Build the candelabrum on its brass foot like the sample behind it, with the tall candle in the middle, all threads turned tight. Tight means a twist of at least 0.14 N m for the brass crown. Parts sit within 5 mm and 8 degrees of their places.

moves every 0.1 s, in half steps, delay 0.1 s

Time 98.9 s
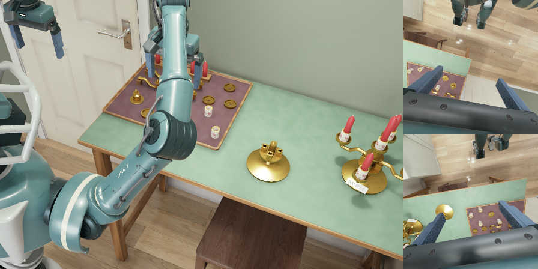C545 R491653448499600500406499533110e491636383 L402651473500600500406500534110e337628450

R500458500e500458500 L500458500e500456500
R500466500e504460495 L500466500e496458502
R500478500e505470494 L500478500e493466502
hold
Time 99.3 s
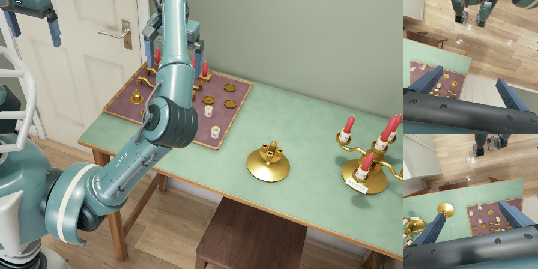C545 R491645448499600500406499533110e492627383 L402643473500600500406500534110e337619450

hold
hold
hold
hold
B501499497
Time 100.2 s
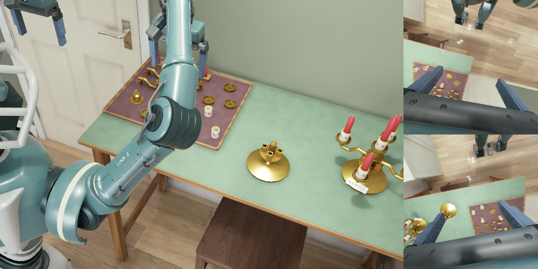C545 R495644445499600501407499537110e494625381 L407643473500600500407500537110e339617453

B520486451
B523484444
B525482437
B527480430
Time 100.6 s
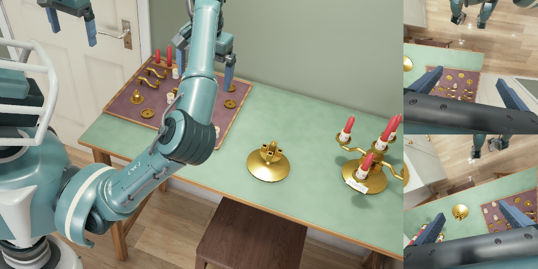C545 R511644435499600501413499550110e500625372 L429643476500600500414500550110e357617464

B528478425
B530476421
B532475418
B533475417
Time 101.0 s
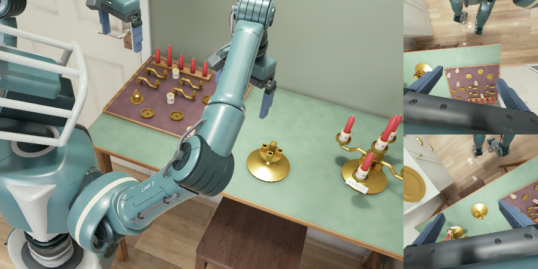C545 R532644414499600501426499568110e507625356 L460643472500600500427500568110e387617476

B532475416
B532475417
B531476418
B531477421
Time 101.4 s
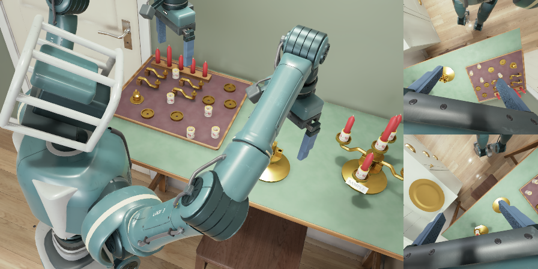C545 R550644387500600501445499584110e511625337 L494643461500600500446500584110e423617483

B529478424
B527479429
B525481436
B523483443
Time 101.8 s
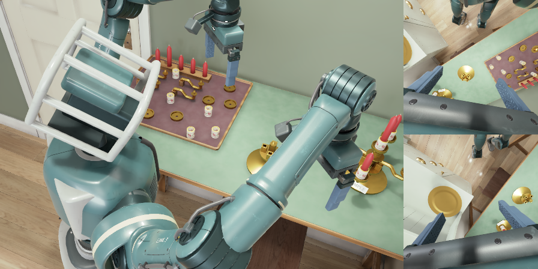C545 R558644363500600501462499593110e510625319 L518643446500600500463500593110e457617480

B519486451
B516489460
B512492469
B509494478
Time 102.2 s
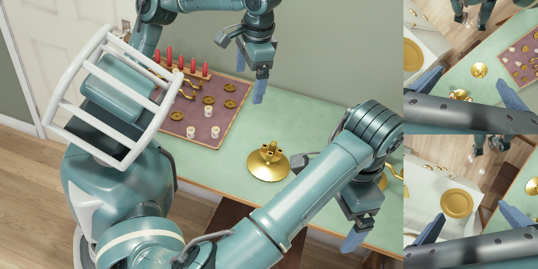C545 R562644342500600501477499597110e507625307 L535643430500600500478500597110e479617475

B505497488
hold
hold
hold
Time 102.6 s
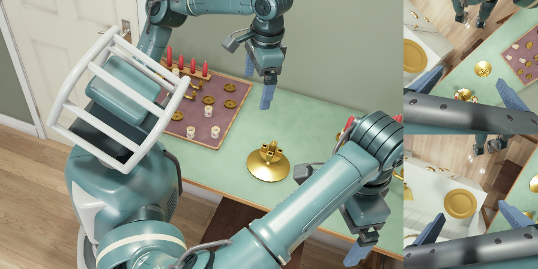C545 R562644338500600501480499598110e506625304 L538643427500600500481500598110e485617473

hold
hold
hold
hold
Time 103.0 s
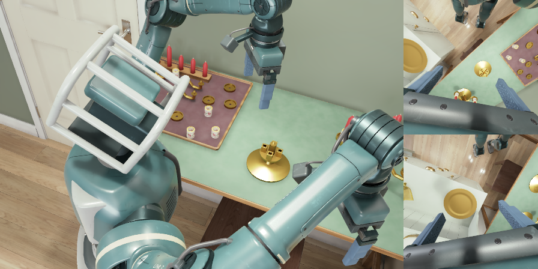C545 R562644339500600501480499598110e506625304 L538643427500600500481500598110e485617473

L495508512500502500460e503506518
L493518526500502500460e507516543
L488532550500506500460e508528573
L483544571500508500460e495534588
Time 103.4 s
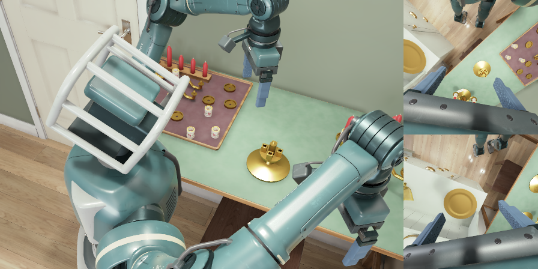C545 R562644338500600501480499598110e506625304 L537645431500600500482500598094e485618477

L477554584498510499460e476538594
L475558590500510497460e464542593
L475560592500510497460e461546590
L475560592500510497500e459552584
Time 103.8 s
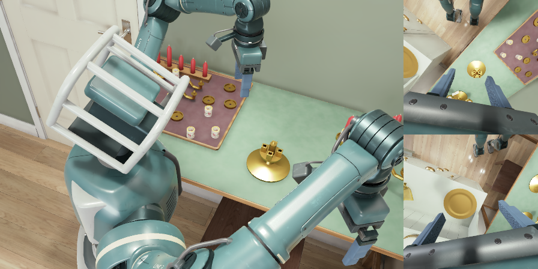C545 R562644339500600501480499598110e507625304 L532657449502600500489501599058e481626496

L475560592500512497500e456558581
L475560592501512496500
L475558592501510496500
L475560592501510496500
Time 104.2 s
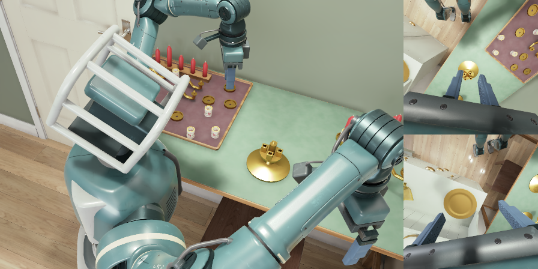C545 R562644339500600501480499598110e506625304 L526669468505600499497501600031e472638513

L476560591501510496500
L476560591501510496500e445582548
L475558592501510496500
L475558592501510496500
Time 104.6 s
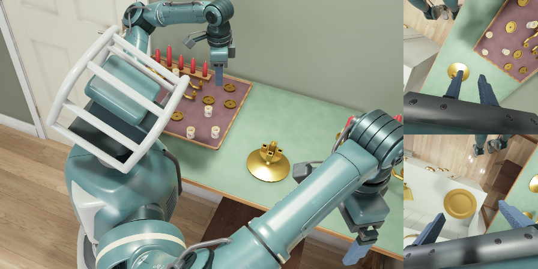C545 R562644339500600501480499598110e506625304 L521682487509600499505501600031e461656525

L476560591501510496500
L476560591501512496500
L475560592503510497500
L475560592503510497500
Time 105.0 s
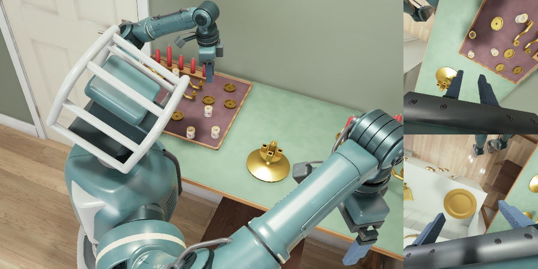C545 R562644339500600501480499598110e506625304 L516694506512599498513500599031e450676531

L475560592503510500500
L474560594503510500500
L474560594502510501500
L474558594503510503500e462536488
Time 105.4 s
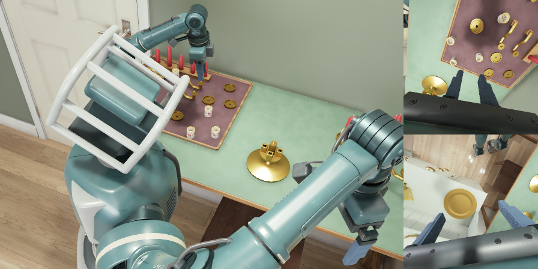C545 R562644339500600501480499598110e506625304 L510707526513599499520499598031e441692530

L474558594503510505500e468512491
L472558593503510508500e474500493
L472560593504510511500
L474558594504512511500
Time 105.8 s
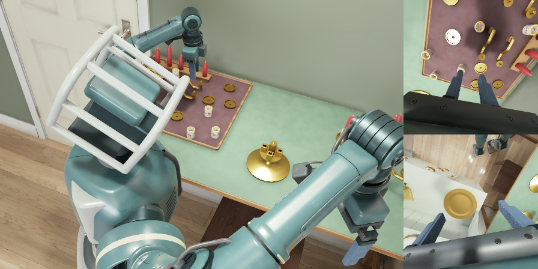C545 R562644339500600501480499598110e506625304 L505718543509600499526499596031e434697528

L474558594504512511500
L474558594503510508500
L476554588503510505500
L478550579503510505500
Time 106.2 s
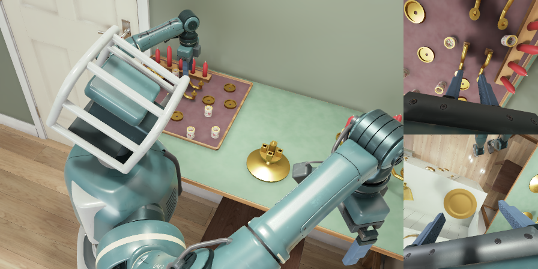C545 R562644339500600501480499598110e506625304 L498732564501600500535500594031e434695528

L486536559
L493522539502504501500
L500510518
hold
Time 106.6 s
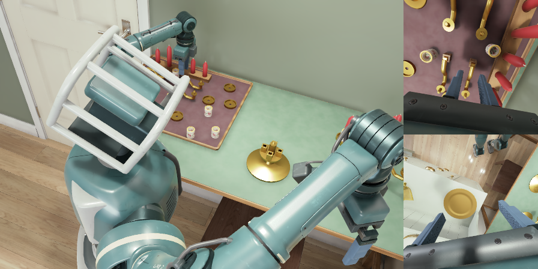C545 R562644339500600501480499598110e507625304 L494739575498600500539500592031e436693529

hold
hold
hold
L503508500501500498500
L503522500
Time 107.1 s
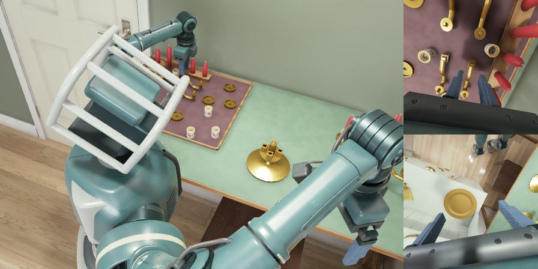C545 R562644339500600501480499598110e507625304 L495739575498600501539500592031e436693529

L503542500
L503552500e501508498
L503546500
L500530500500500497500
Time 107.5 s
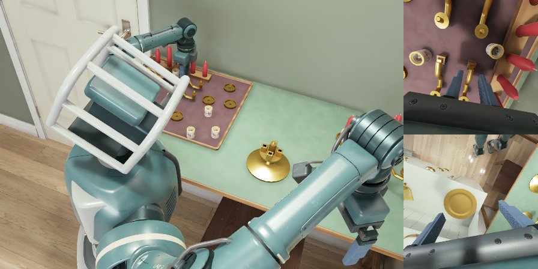C545 R562644339500600501480499598110e506625304 L495747575499600501539499592031e436693529

L498516499
hold
hold
L500500500500500500468
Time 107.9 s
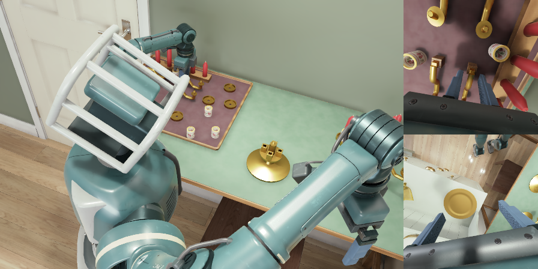C545 R562644339500600501480499598110e506625304 L495751575500600501539499592031e436694529

hold
hold
hold
hold
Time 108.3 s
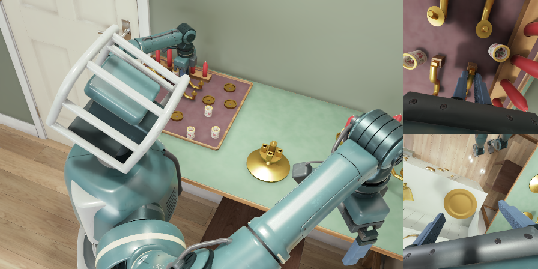C545 R562644339500600501480499598110e506625304 L495751575500600501539499592012e436694529

hold
hold
L500498500500500497500
L500494500498500496500
L502486501
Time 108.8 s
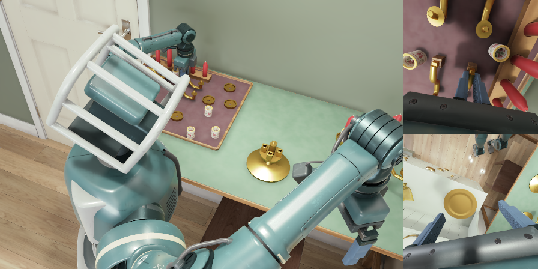C545 R562644339500600501480499598110e506625304 L495751575501600501539499592011e436694529

L500476500
L502470501
L501466498
L507456492500498500500
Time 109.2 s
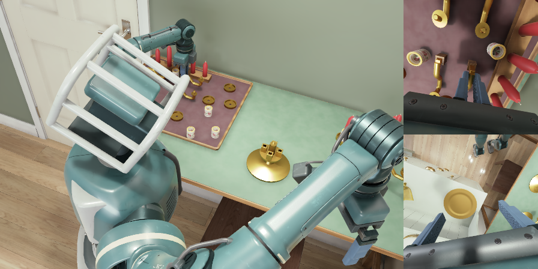C545 R562644339500600501480499598110e506625304 L495747575501600500539499592011e435694528

L516444482500492500500
L533444460500480500500
L550450437500470500500
L560462425500464500500
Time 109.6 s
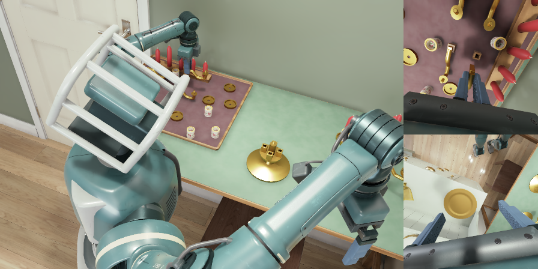C545 R562644339500600501480499598110e506625304 L500735570501600501530499595011e436693529

L564474421499462502500
L565484419499462502500
L565486419498462499500
L565488419498462499500
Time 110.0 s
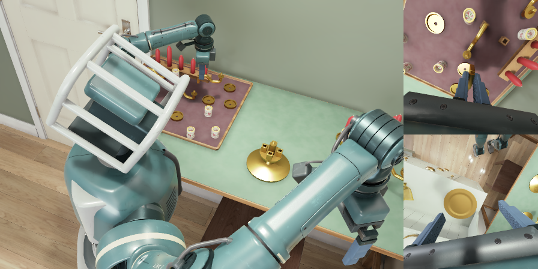C545 R562644339500600501480499598110e506625304 L514730553500600501504499600011e442689530

L564488418498462499500
L565488419500462500500
L565486419500460500500
L565486419498460499500e561462497
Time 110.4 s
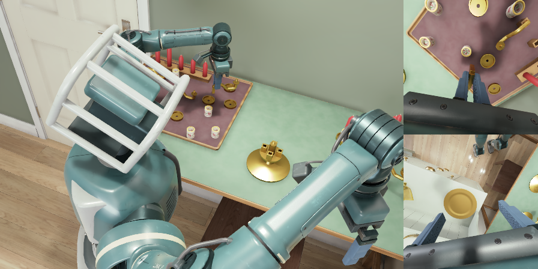C545 R562644339500600501480499598110e506625304 L527728536500600501477499597011e451683532

L565488419498460499500e562456493
L565486419500462497500
L565488419501462498500
L565488419500462500500
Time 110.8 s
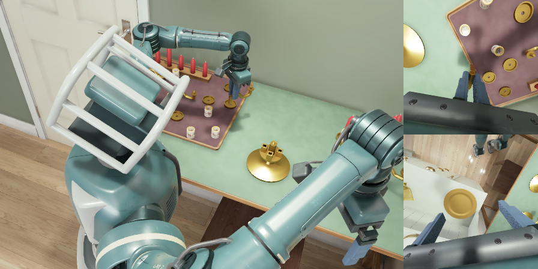C545 R562644339500600501480499598110e506625304 L540726521500600500453500588011e465675531

L567488418498460499500
L565488419498462499500
L565488419500462497500e577468464
L565488419500462497500e577468458
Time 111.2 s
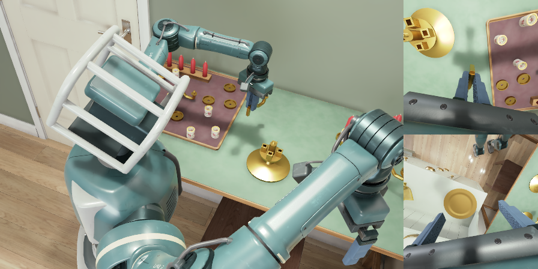C545 R562644339500600501480499598110e507625304 L555723502500600500429500570011e481669526

L565486419500462497500e573472453
L563488422498462499500e573482450
L558490428500466500500e563482449
L542492449500476500500
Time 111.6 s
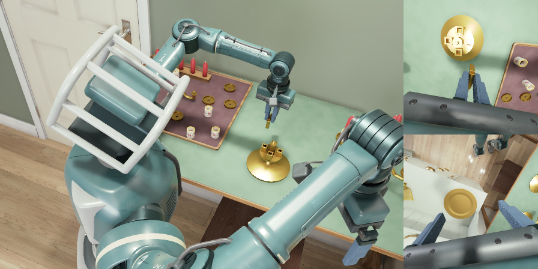C545 R562644339500600501480499598110e506625304 L569721486500600499412501548011e497663516

L526494467501484498500
L512496486
L504498495
L500498500498500499500
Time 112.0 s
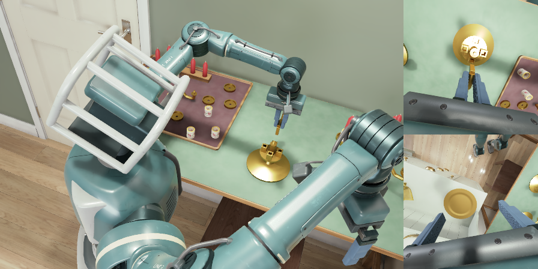C545 R562644339500600501480499598110e506625304 L574720479501600500408501539011e504661510

hold
L499500502500500500500
hold
hold
L500508500
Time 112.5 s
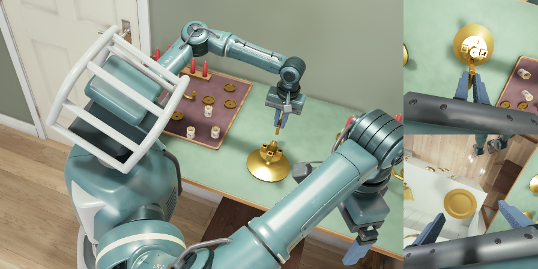C545 R562644339500600501480499598110e506625304 L574720480501600499408501539011e504661510

L500518497503500500500
L498532499
L498540499504500498500
L500536500
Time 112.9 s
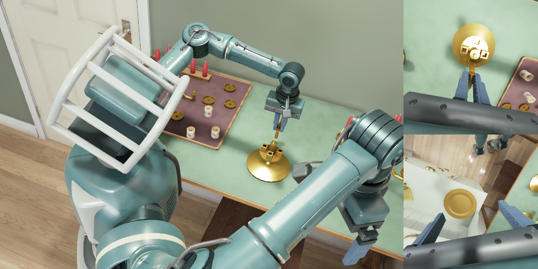C545 R562644339500600501480499598110e506625304 L574725479501600501408501539011e505663510

L500524500
L498518499
L500518500
L500522500
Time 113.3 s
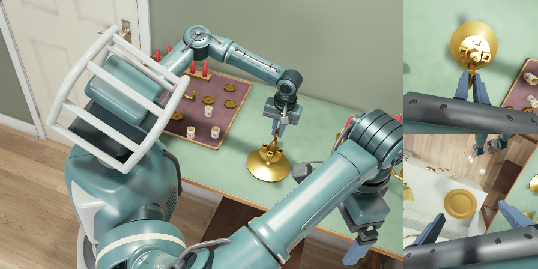C545 R562644339500600501480499598110e506625304 L573730479502600502408501539011e505665511

L500524500
L500524500
L502518501
L502510501
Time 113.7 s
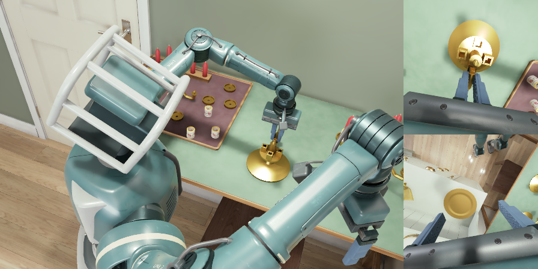C545 R562644339500600501480499598110e506625304 L573735479502600502408501539011e506667511

hold
hold
L500502500500500500513
hold
